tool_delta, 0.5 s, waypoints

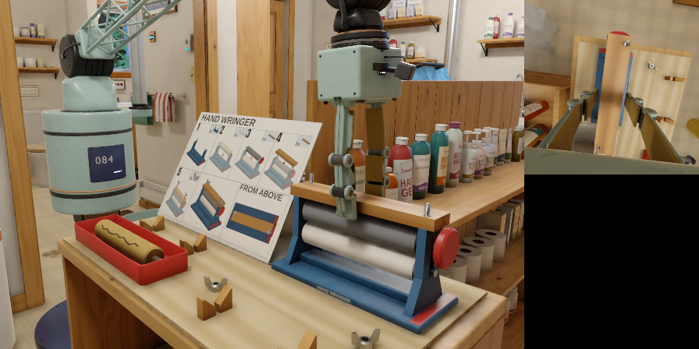R 165 191 684, 5 100 -5, -73 0 -68, 69. Camera 358, 0 21 98, 100 0 0

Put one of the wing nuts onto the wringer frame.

R502510463500500500469
